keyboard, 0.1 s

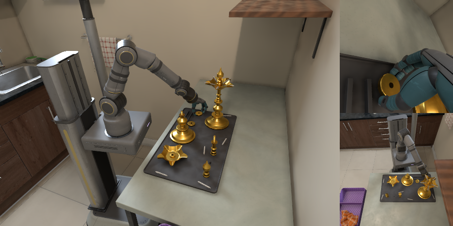R 123 644 994, 0 100 0, 89 0 46, 39, tips 13 12 104, 20 63 105, 5 64 105. Base. Camera 660, -3 54 84, 100 6 0

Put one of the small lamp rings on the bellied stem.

> x17 index 0 -1 0 middle 0 -2 0
